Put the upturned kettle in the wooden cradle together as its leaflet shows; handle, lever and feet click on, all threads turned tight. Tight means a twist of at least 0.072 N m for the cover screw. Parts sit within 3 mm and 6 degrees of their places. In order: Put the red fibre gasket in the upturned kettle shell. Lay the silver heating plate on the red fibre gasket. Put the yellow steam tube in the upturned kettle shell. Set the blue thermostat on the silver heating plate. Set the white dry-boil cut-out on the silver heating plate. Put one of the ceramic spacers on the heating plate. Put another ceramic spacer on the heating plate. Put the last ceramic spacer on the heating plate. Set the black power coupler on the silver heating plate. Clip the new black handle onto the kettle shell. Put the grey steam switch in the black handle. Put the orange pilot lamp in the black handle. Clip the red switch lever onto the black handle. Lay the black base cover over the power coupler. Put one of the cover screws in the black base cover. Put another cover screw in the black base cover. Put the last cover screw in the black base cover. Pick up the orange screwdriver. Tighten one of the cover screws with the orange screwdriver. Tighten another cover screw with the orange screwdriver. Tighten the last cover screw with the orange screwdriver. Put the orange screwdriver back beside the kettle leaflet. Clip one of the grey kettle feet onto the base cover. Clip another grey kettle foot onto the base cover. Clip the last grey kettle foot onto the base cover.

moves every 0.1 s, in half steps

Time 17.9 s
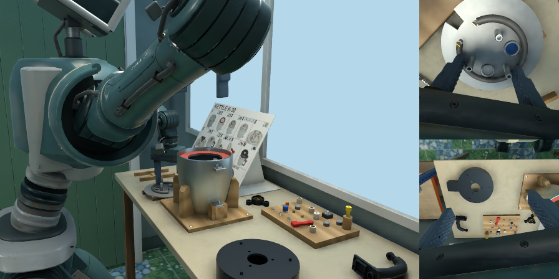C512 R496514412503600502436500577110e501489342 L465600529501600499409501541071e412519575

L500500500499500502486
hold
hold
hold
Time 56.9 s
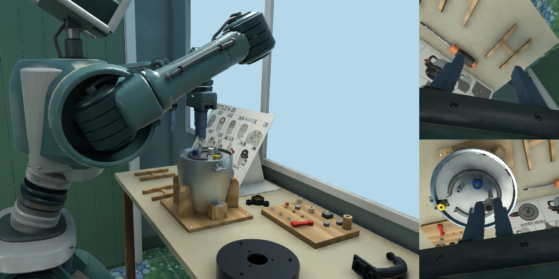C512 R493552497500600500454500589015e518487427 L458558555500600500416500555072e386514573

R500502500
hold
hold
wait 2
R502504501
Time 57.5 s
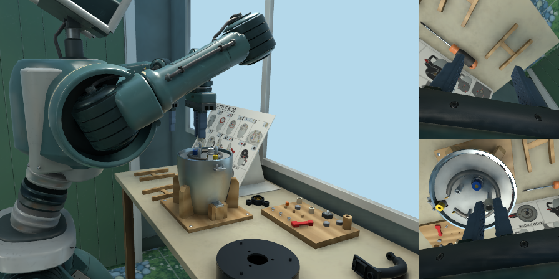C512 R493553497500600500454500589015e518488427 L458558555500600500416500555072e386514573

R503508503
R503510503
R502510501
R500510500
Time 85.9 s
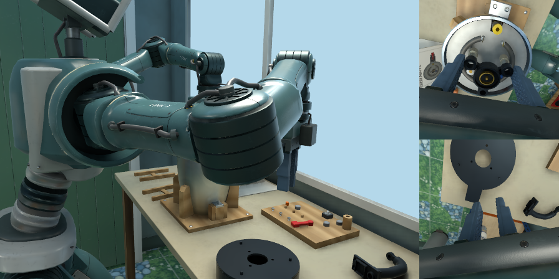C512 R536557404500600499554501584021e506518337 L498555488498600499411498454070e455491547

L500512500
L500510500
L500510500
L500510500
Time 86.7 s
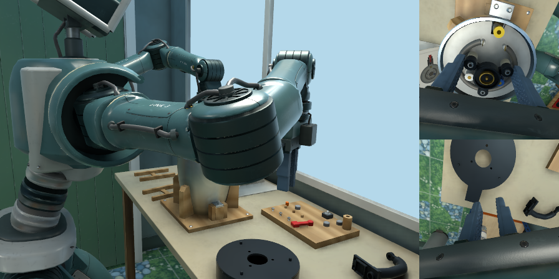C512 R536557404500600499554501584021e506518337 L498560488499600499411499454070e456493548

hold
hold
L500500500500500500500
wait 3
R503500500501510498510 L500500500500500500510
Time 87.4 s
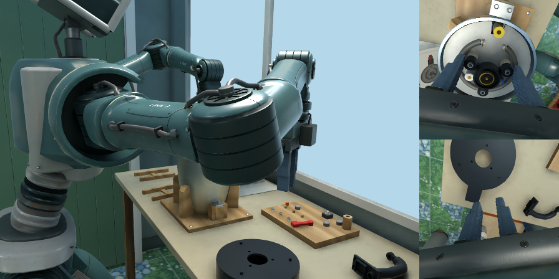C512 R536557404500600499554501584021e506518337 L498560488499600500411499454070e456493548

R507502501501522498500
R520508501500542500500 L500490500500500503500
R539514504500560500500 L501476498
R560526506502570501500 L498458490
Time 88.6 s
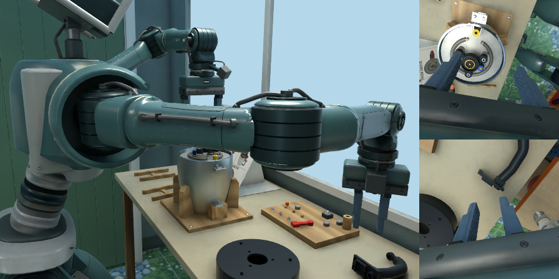C512 R580581408499600500591501458031e524521359 L494540478500600500411500454080e455483541

R587572508501576498500
R570564507500574497500 L500502500
R550552506500566497500
R529534503501550498500
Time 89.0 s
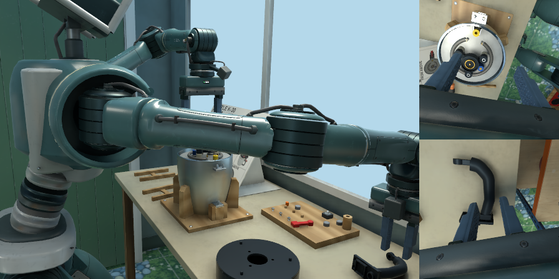C512 R595595409500600500557500418031e530527374 L494541478500600500411500454080e455483542

R512518502500530500500
R504506501498514499500
hold
hold
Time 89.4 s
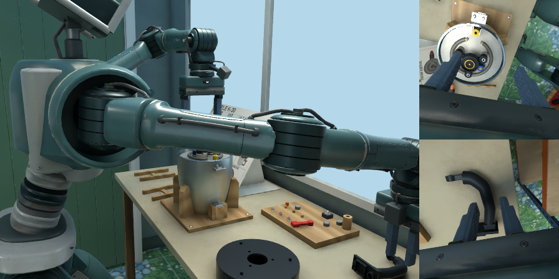C512 R597597410500600499544499410031e531529376 L494541478500600500411500454080e455483542

hold
R496512502
R493524502502498501500
R494534500
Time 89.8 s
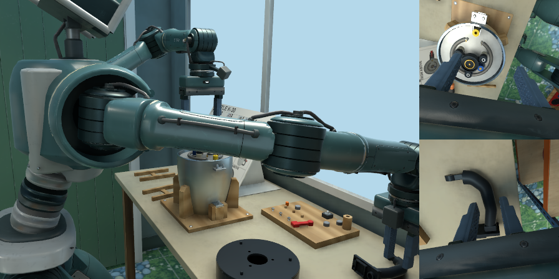C512 R596600410500600500545500411031e531530376 L494541478500600500411500454080e455484542

R497538500500498500500
R499534502500498500500
R499522502
R499512502
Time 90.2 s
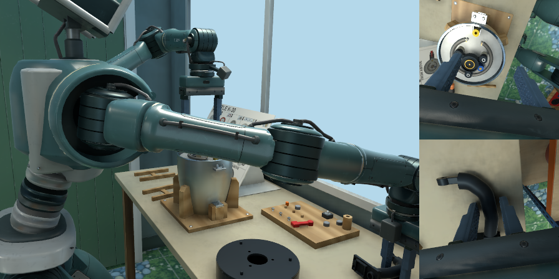C512 R596606410499600500546500411031e530533377 L494541478500600500411500454080e455484542

R500504500
hold
hold
R500500500500500500468 L500500500500500500460
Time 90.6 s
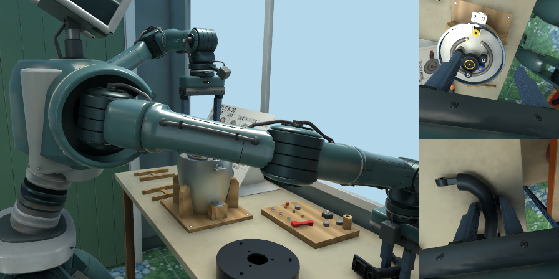C512 R596607410499600500546500411031e530533377 L494541478500600500411500454080e455484542

L500500500500500500460
L500500500500500500460
hold
hold
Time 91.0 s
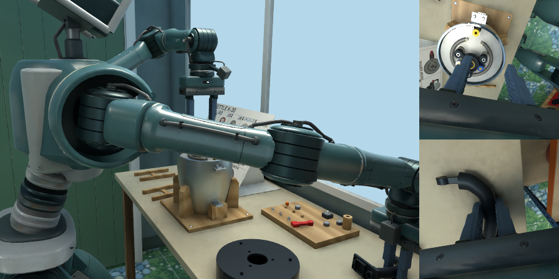C512 R595607410499600500546500411019e530533378 L494541478500600500411500454046e455484542

hold
hold
hold
R500496500
R500482500
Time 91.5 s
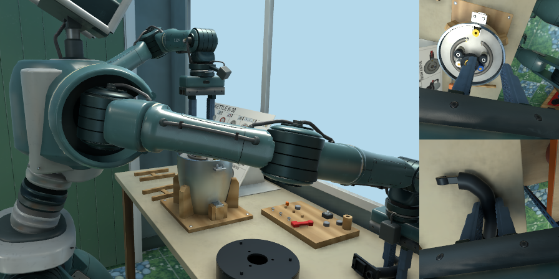C512 R595606410499600500546500411019e530533377 L494541478500600500411500454037e455484542

R498468499500502503500
R487458503503512513500 L500500497499492502500
R471452507505526522500 L502498494498480506500
R437446513509538533500 L507496485497462510500e509488484
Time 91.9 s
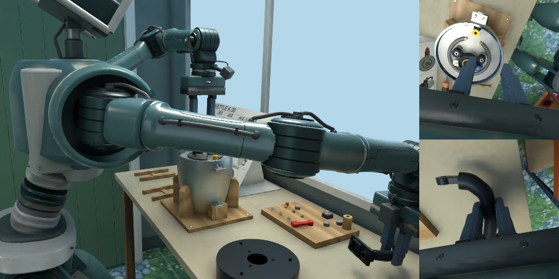C512 R591597411488599503533507406019e531530377 L495540478497600499417496445037e455483541

R405440517509546542500 L515492473494446513500e513486475
R387438520509546542500 L524490455490434515500e520492467
R380442522509542539500 L533490442487428515500
R377446522509540539500 L541492433484426513500
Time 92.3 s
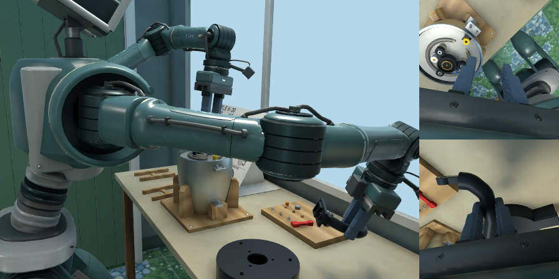C512 R567584415465592518496518402019e526526364 L501538467489598487454483413037e460482534

R377448522509540539500 L545496428484426510500
R377450522509542539500 L548504428481426507500
R374454522509542539500 L549510429479426506500
R374458522511544540500 L548518433479426503500
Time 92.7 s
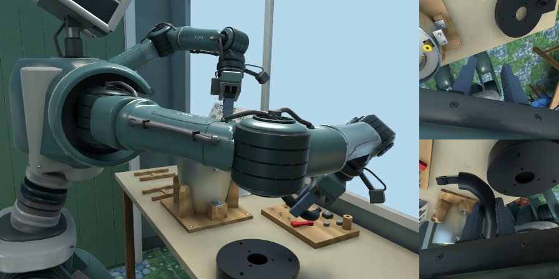C512 R541574420450578537462518409019e517526348 L511540452496595468508468405037e464482526

R377460525511546543500 L547522438480426499500
R387470528511548546500 L538524451481430495500e493478481
R403478528511550546500 L530524465482438493500
R438490521509540536500 L517520483487454494500
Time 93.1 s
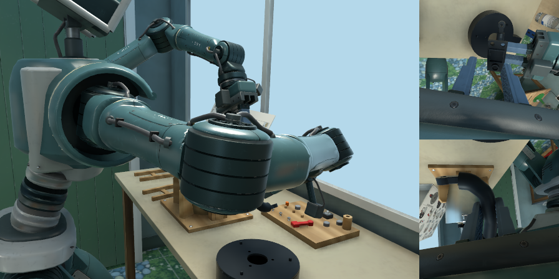C512 R518568426446558561429506430019e503525335 L519545442516589458549456425037e464479522

R473498514506526524500 L508512494493472496500
R492502509504512511500 L503506500496486499500
R497502503
hold
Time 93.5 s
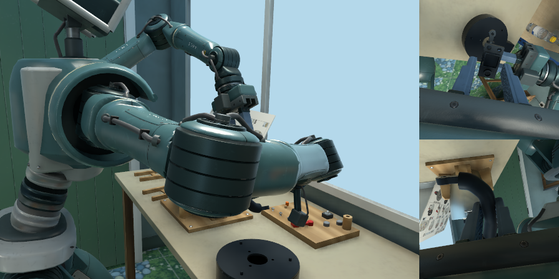C512 R516568427447553566423503436019e500525332 L519546442521588457556453431037e463477521

hold
L508504496502504501500
L516512493500506503500
L516524487
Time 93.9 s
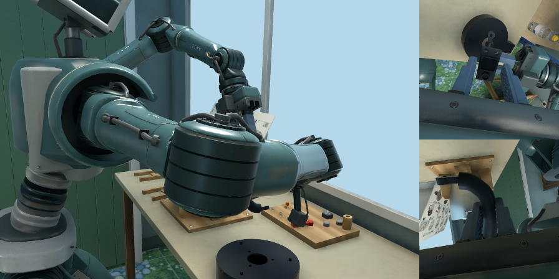C512 R516568427447553566423503436019e500525332 L521548441519588457554454430037e465479520

L512528486499502502500
L506524487
L505518491
L503512497
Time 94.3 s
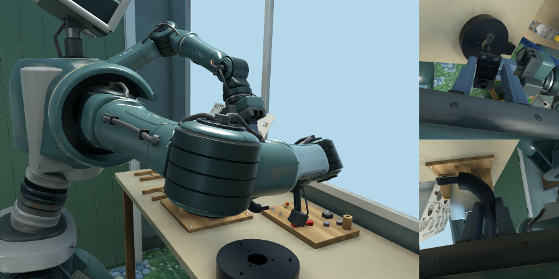C512 R516568427447553566423503436019e500525332 L523552439518588457554454430037e468482518

hold
hold
hold
L500498500500500500462
hold
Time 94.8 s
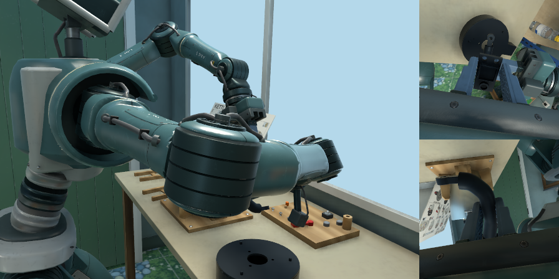C512 R516568427447553566423503436019e500525332 L523553439518588457554454430030e468482518

hold
hold
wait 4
R500500500500500500515
hold
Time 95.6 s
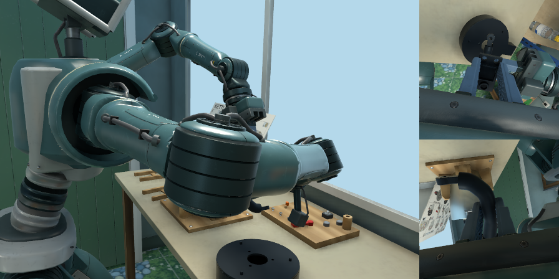C512 R516568427447553566423503436022e500525332 L523552439518588457554454429026e468482518

hold
hold
R505496494
R513488485
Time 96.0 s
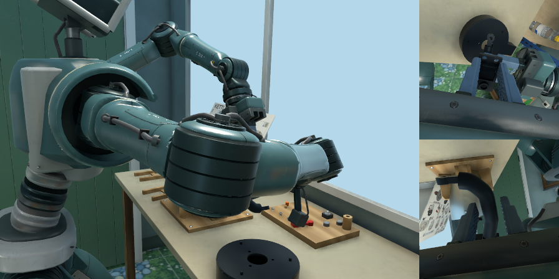C512 R517568427447553566423503436034e500525332 L523552439518588457554454429026e468482518

R522478471
R533466457
R532466456496490489500 L500500500502494501500
R523478467492472472500 L500500503504484501500
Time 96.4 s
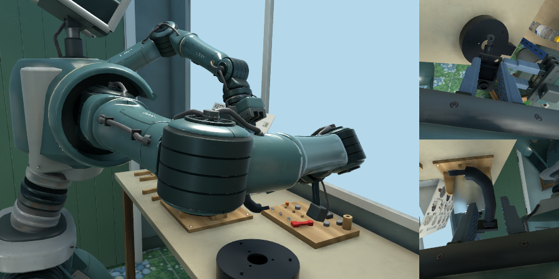C512 R523562419447555565425504434034e498523331 L523553439519588457555455430026e467482517

R516484474486456457500 L497498513509468505500
R518482473483448449500 L493494530515448510500
R520480470480444446500 L485492542520434514500
R523482470481444445500e525484521 L479494553519426518500e474462465
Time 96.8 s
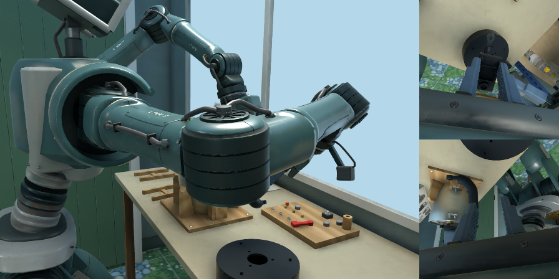C512 R527558413452579537458516411034e504523336 L521552444525593474579465450026e461471508

R526486469483444446500 L474502559516422521500e463456451
R530490470483444446500 L474512562513420524500e470466451
R529498472483446446500 L472520555511422525500e492490475
R526504478483450449500 L472532549505422528500
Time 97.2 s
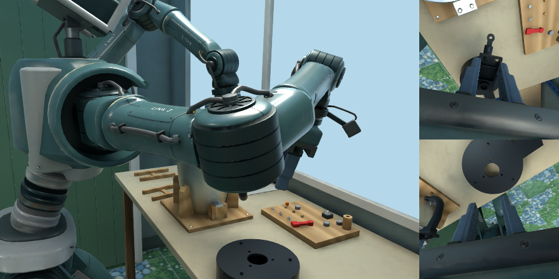C512 R533556406479597511504512401034e507520338 L515554457516599497599484501026e456465501

R520506485487458460500 L474534546501430524500
R511508491491472474500 L475530542499442520500
R505506497494486485500 L478524536498460514500
L482520534
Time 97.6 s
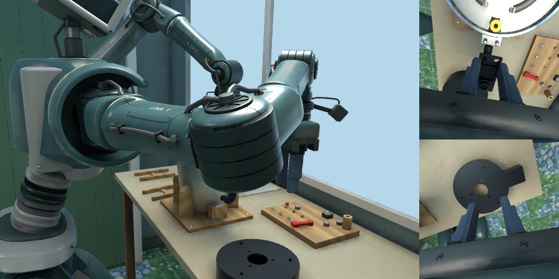C512 R536557404500600500528500404034e506519337 L510560466501600500590499543026e457466502

L488512527
R500500500500500500500
L499500502
hold
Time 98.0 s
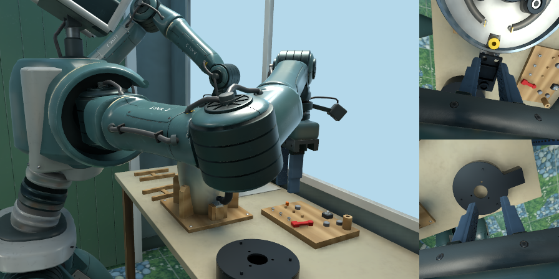C512 R536557404500600500529500404034e506519337 L508562469500600500590500545026e457466504

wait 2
L497500500500498500500
L497502500
L500508500
L500510500
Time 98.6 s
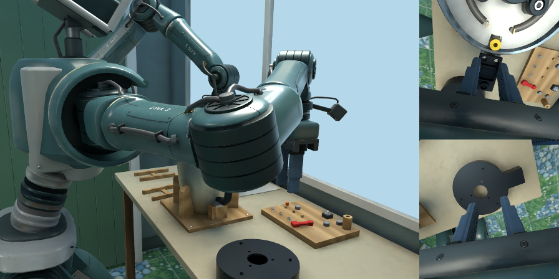C512 R536557404500600500529500404034e506519337 L508563469500600500589500545026e457466504

L500512500
L500512500
L500510500
L499510502
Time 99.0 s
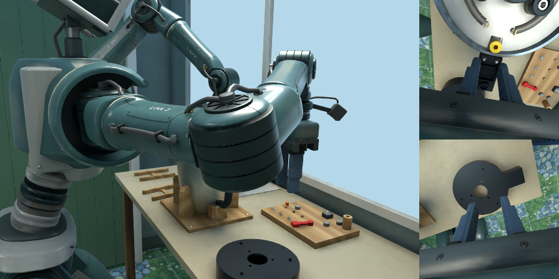C512 R536557404500600500529500404034e506519337 L508565469500600500589500545026e458466503

L499516502
R500502500 L500520503
L500524503
L499528502
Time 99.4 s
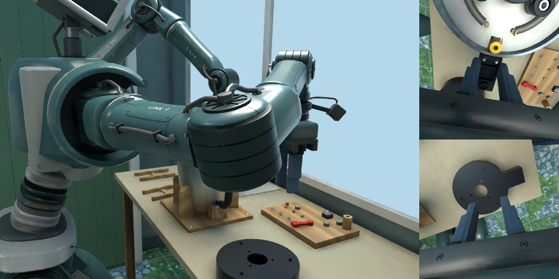C512 R536557404500600500529500404034e506519337 L508565469500600500589500545026e458467503

L499532502
L499536502
L502500501
hold
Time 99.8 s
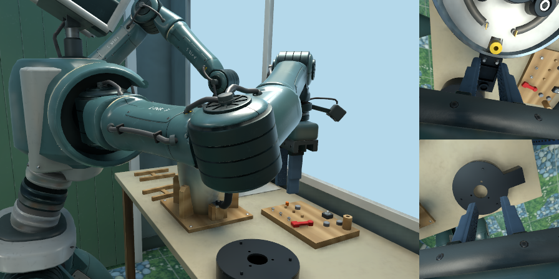C512 R536557404500600500529500404034e506520337 L508565469500600500589500546026e458467503

L501500498500500500500
L500500500
hold
hold
hold
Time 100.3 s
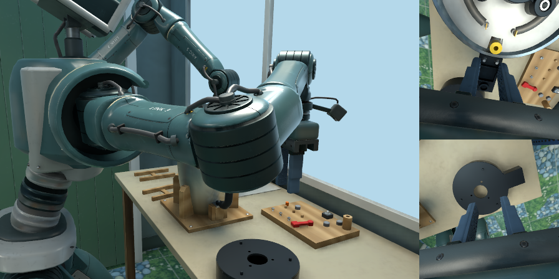C512 R536557404500600500529500404034e506520337 L508565469500600500589500546026e458467503

R502502501500490500494 L499500502500500500510
R502502504500478500500 L499496502500500500508
R507504511500458500500 L499484502
R513506519500440500500 L497468503500504500500
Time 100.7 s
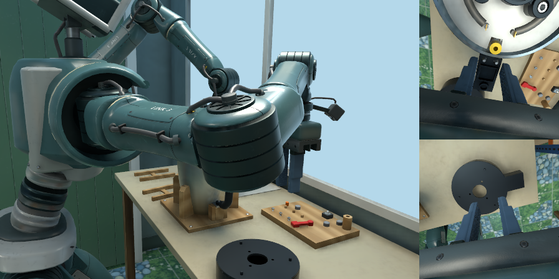C512 R537557405500600500545500411028e507520338 L508564469500600500589500546034e457466503

R521510531500428500500 L490458515500514500500
R528512542500424500500 L480454536500524500500
R534518552500422497500 L463458566502528501500
R539520562500420497500e544500553 L450468591502530501500
